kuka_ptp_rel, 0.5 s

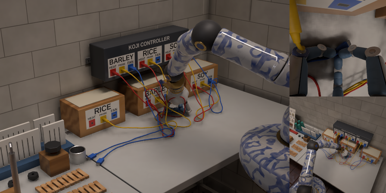R joints -29 64 -38 86 11 24 122, 655 -69 804, 29 -44 -85, -51 -82 25, 7, tips 0 -13 131, 9 5 130, -9 6 130. Torso joints 535. Base. Camera -499 1107 1548, 70 -60 -38, -65 -76 -1

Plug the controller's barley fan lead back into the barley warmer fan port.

PTP_REL {A1 -1.50, A2 -2.12, A3 -1.25, A4 2.56, A5 -0.56, A6 0.13, A7 -0.35}
GRIP(0.0)
SET_thumb({thumb_x 0.0, thumb_y 3.1, thumb_z -1.3})
SET_index({index_x -3.4, index_y -2.5, index_z -1.8})
SET_middle({middle_x 4.6, middle_y -2.8, middle_z -1.3})
